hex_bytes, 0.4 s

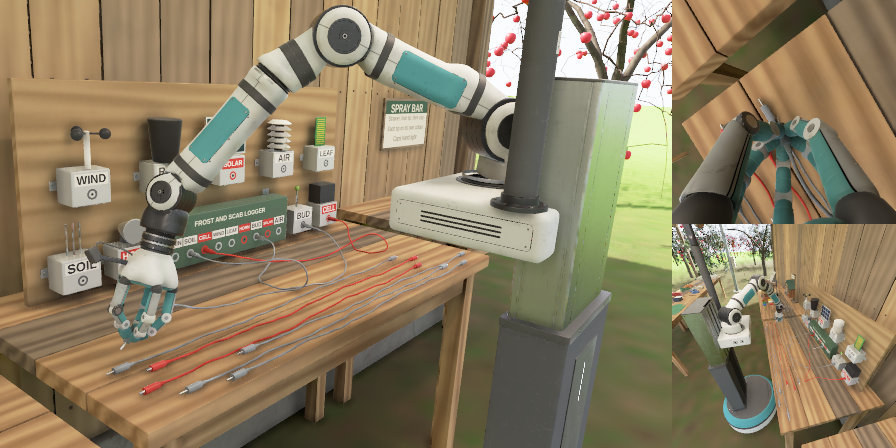R -331 461 948, -20 93 -29, 53 36 77, 8, tips 0 -11 141, 11 -3 146, 8 9 143, -8 9 143, -10 -2 145. Base. Camera 514, 1 25 97, 100 -6 0

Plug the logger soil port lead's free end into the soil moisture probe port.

8AB7EA70B85A8908CCEC18007F281080080080080080080080D80080080080D7F3800800800
